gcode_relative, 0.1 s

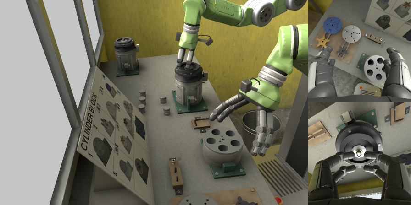R 548 -167 178, 15 -9 -98, 52 85 0, 19, tips 19 -17 131, 18 18 131, -18 17 131, -18 -17 131. L 591 289 199, 54 9 -84, 21 -98 3, 126, tips 18 74 147, 18 -74 147, -18 -74 147, -18 74 147. Base. Camera 899 690 637, -19 -80 -57, -96 29 -8

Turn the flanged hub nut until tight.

T1 G91 G1 X0.6 Y4.6 Z0.4 A0.0 B0.1 C12.7 S18.2
